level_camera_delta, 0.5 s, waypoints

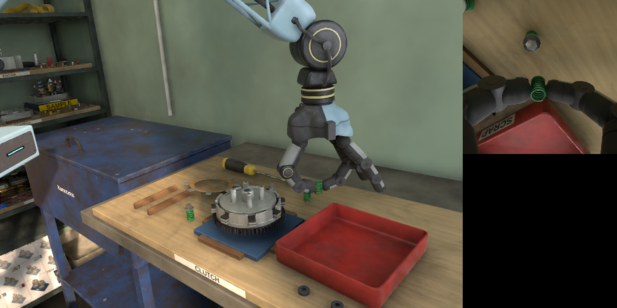R 154 308 651, 2 100 0, 99 -2 14, 13, tips 0 -21 158, 30 110 168, 0 15 160, -30 111 168. Camera 371, -2 32 95, 100 7 0

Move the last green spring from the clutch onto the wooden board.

R508535505500500498487t500501499i500500500m500498499r500501499
